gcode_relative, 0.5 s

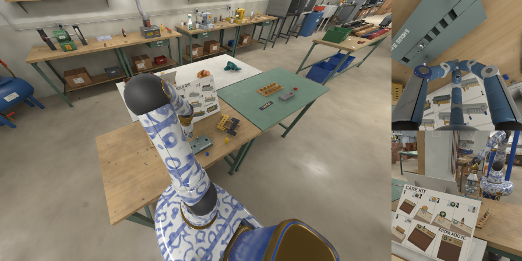R 389 -240 114, 19 -9 -98, 98 14 17, 7, tips 0 -11 146, 11 6 146, -10 5 146. Base. Camera -8 94 761, 44 -48 -76, -74 -68 0

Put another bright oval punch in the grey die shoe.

G91 G1 X-49.0 Y-16.4 Z-45.9 A8.7 B7.1 C11.5 S0.0
